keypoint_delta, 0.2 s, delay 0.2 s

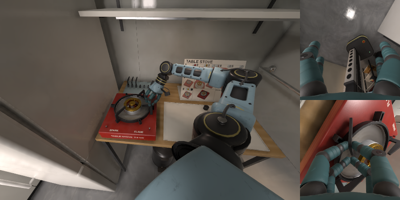R -4 435 437, -44 85 -29, -68 -52 -52, 0, tips 19 -7 131, 19 9 131, -19 6 130, -19 -5 130. L -388 267 -349, -1 100 -8, -24 8 97, 112, tips 19 66 131, 19 -66 131, -19 -66 131, -19 66 131. Base. Head -47 43. Camera 1400, 0 69 73, 100 0 0

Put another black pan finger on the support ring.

R490479491522512514526520519t500513494i500479488m500483490r500517489 L500500500 B500500500
